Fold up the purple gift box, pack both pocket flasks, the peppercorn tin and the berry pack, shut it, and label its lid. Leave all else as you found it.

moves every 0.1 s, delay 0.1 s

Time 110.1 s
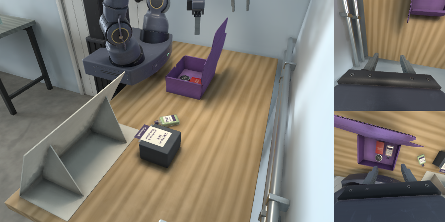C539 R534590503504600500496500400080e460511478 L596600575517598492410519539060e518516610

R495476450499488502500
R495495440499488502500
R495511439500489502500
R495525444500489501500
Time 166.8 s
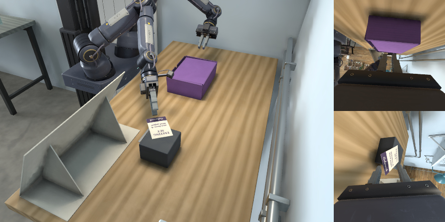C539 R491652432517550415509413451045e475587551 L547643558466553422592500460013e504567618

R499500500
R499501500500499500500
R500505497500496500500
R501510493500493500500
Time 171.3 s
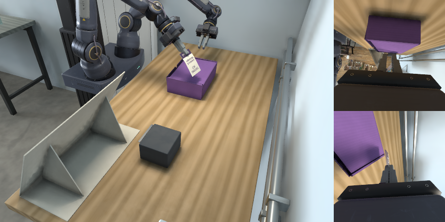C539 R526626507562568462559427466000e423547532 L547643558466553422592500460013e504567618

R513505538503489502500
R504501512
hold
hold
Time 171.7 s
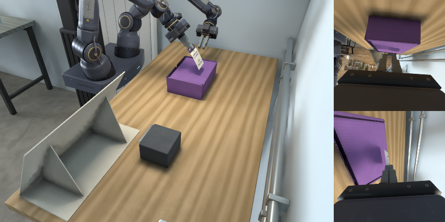C539 R532628521565571472565429472000e425547531 L547643558466553422592500460013e504567618

R498500499
hold
R500503498 L499499492
R503509497 L498497477
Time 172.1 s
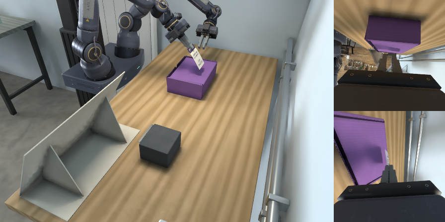C539 R532628521565571472565429472000e426547532 L547643557466553422592500460013e504567617

R506514495 L498496465501500499500
R506516495 L498496461
R504514496 L498496461501500499500
R501512498 L498496462
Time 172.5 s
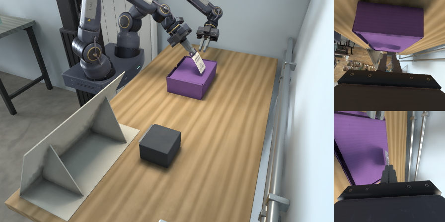C539 R534634519565571472565429472000e431549535 L547641542466554423592500460013e504568610

R497510501 L498495462501500500500
R491511504 L498496462
R487513505 L497497462501500499500
R486515506 L496500462
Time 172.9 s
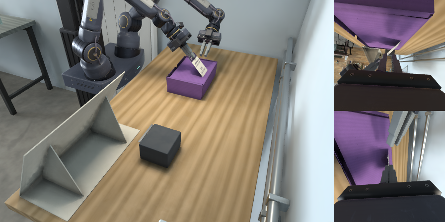C539 R532640520565571472565429472000e432550540 L546640523466556424591500459013e505571601

R488516505500501500500 L495507469501500499500
R491518504 L492520482
R493518503 L491527492
R494516502 L494525499500499500500
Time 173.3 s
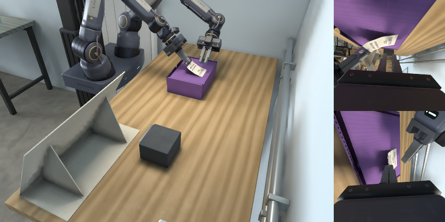C539 R528647522565571472565429471000e434553551 L543646514466557425591500459013e506574595

R496512501 L497520501
L498515501
R498501500500500500516 L498509500
L498507500
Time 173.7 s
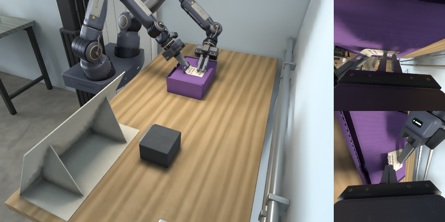C539 R527651522565570472564429471000e435556556 L542653514467556424592500460013e508576595

hold
hold
hold
R499498500
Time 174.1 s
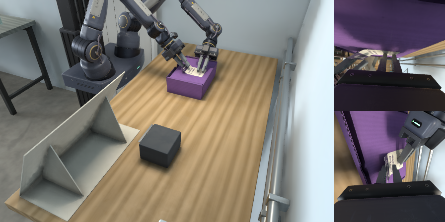C539 R527652522565570472564429471016e435556556 L542653514467556424592499460013e508576595

R497497501500500500504
R494495502
R487493505
R476493510
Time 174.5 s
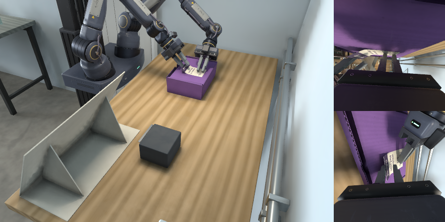C539 R525650523565570472564429471020e432554556 L542653514467556424592499460013e508577595

R466492512501500502520 L497503503
R460491510502500505500 L492498505
R459489502503500507500 L485495506
R460486492504500509500 L478495508
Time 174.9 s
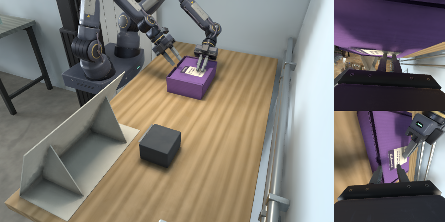C539 R508646527561575474569434470040e416548545 L539653516467557424592500460013e506574596

R465484481504500509500e471488430 L479500508
R474484470504500509500e475496435 L489507504
R480485464503500509500e478503440 L497509501
R483485461503500509500
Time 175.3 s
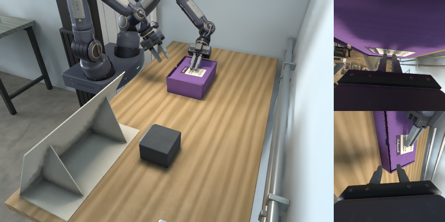C539 R497640518551583478576444467040e404545516 L534654518467557424592500460013e505571598

R485486462503500509500 L497502502
R485485461503501509500 L492496504
R487487468503501507500 L486493506
R492493484 L479495509
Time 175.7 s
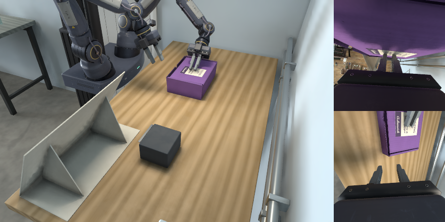C539 R490634501540590483582456464040e395550500 L532653518467557425592500460013e502569600

L480502509
L490507505
L498508502
R500499500 L500505501
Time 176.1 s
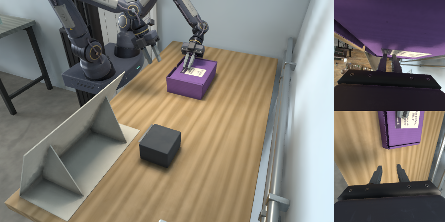C539 R489634499539591484583458463040e395550499 L526654521467557424592500460013e501567602

hold
hold
L499492501
L500480505501500500527
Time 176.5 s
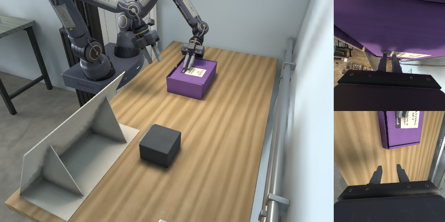C539 R490634499539591483583458463040e395550500 L526652521467557425592500460013e501567602

L505473525
L509474548499500500500
L512475559498500501500
L512475561498500501500
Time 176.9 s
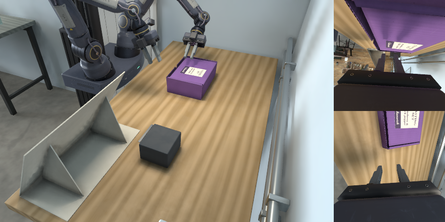C539 R489633499539591484583458463040e395550499 L530642539467556423592499460036e495561614

L511476559498501501500
L511477555498501501500
L507485535
L501495512
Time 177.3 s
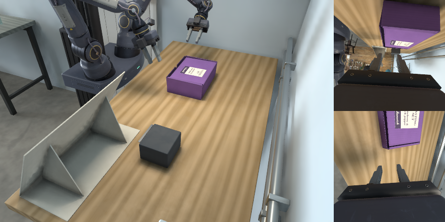C539 R489633499539591483583458463040e395550500 L535633560466553422592500460040e492558624

hold
hold
hold
L499499500
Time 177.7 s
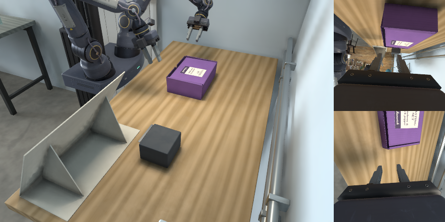C539 R490633499539591483583458463040e395550500 L535633560466553422592500460040e492558624

hold
hold
hold
hold
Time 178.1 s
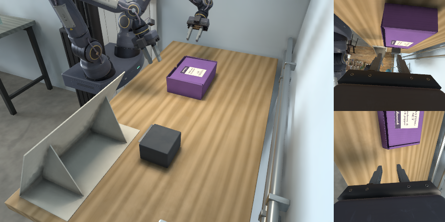C539 R489633499539591483583458463040e395550500 L535633560466553422592500460040e492558624

hold
hold
hold
hold
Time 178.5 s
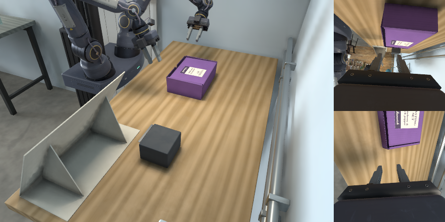C539 R489633499539591483583458463040e395550500 L535633560466553422592500460040e492558624

done
